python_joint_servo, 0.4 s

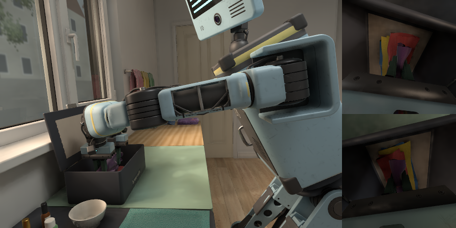R joints 109 7 -99 48 95 -75 -51, 635 -63 67, 0 8 -100, -100 -4 0, 15. L joints 108 9 -96 51 92 -76 -47, 636 73 69, 1 -9 -100, 100 3 0, 13. Torso joints 410. Base. Camera 266 774 389, 13 -98 -14, -99 -12 -5
right.servo_j([1.905, 0.114, -1.723, 0.845, 1.656, -1.311, -0.893])
right.gripper.move(0.015)
left.servo_j([1.890, 0.155, -1.672, 0.889, 1.604, -1.325, -0.814])
left.gripper.move(0.013)
torso.move(0.410)
base.move(0.000, 0.000, 0.000)

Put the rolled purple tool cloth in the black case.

right.servo_j([1.904, 0.133, -1.732, 0.902, 1.641, -1.304, -0.852])
right.gripper.move(0.012)
left.servo_j([1.900, 0.178, -1.708, 0.947, 1.621, -1.298, -0.778])
left.gripper.move(0.011)
